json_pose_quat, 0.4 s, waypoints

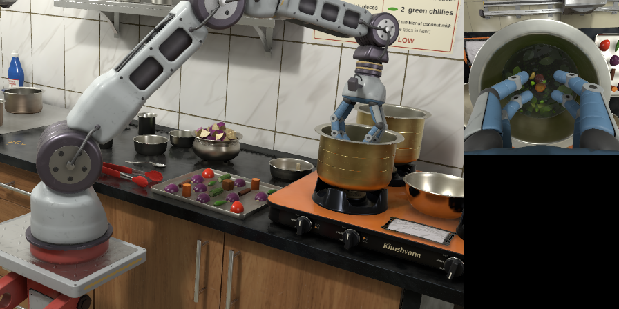R 751 -435 206, -20 0 -98, 1 100 -1, 39, tips 18 -28 147, 18 28 146, -18 24 145, -18 -24 145. Camera -476 -845 509, 83 49 -27, 53 -85 6
{"arm": {"position": [0.751, -0.435, 0.206], "rotation": [0.102, -0.004, -0.995, 0.003], "gripper": 0.039, "thumb": [0.018, -0.028, 0.147], "index": [0.018, 0.028, 0.146], "middle": [-0.018, 0.024, 0.145], "ring": [-0.018, -0.024, 0.145]}}

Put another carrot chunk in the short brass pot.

{"arm": {"position": [0.762, -0.378, 0.270], "rotation": [0.109, -0.009, -0.994, 0.003], "gripper": 0.035, "thumb": [0.018, -0.026, 0.147], "index": [0.018, 0.026, 0.146], "middle": [-0.018, 0.025, 0.147], "ring": [-0.018, -0.025, 0.147]}}
